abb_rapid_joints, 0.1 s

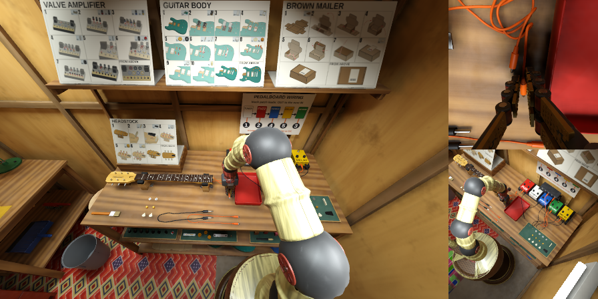R joints -11 17 39 94 -1 30 -167, 541 98 23, 0 -1 -100, -2 -100 1, 9. Torso joints 246. Base. Camera 59 184 900, 70 -8 -71, -11 -99 0
MoveAbsJ [-10.9,16.9,39.4,94.0,-0.7,29.5,-167.3], vmax, fine, tool0;
g_MoveTo 9.1;
Set_torso [246.4];
Set_base [0.0,0.0,0.0];

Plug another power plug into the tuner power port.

MoveAbsJ [-11.0,15.4,38.7,94.7,-0.7,30.9,-167.3], vmax, fine, tool0;
g_MoveTo 0.4;
